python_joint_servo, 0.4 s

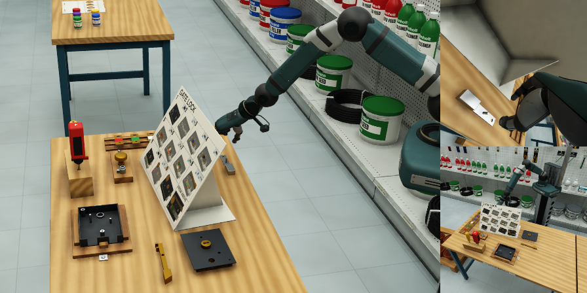R joints 1 51 92 -7 -36, 720 -15 99, 18 -36 -92, 89 46 0, 26, tips 15 18 124, 15 75 126, 6 44 74. Torso joints 695. Base. Camera 95 1688 1080, 31 -82 -48, -93 -37 3
arm.servo_j([0.012, 0.898, 1.612, -0.114, -0.629])
arm.gripper.move(0.026)
arm.move_thumb(0.015, 0.018, 0.124)
arm.move_index(0.015, 0.075, 0.126)
arm.move_middle(0.006, 0.044, 0.074)
torso.move(0.695)
base.move(0.000, 0.000, 0.000)

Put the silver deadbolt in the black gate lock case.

arm.servo_j([0.021, 0.936, 1.576, -0.123, -0.637])
arm.move_thumb(0.015, 0.019, 0.125)
arm.move_middle(0.006, 0.043, 0.074)
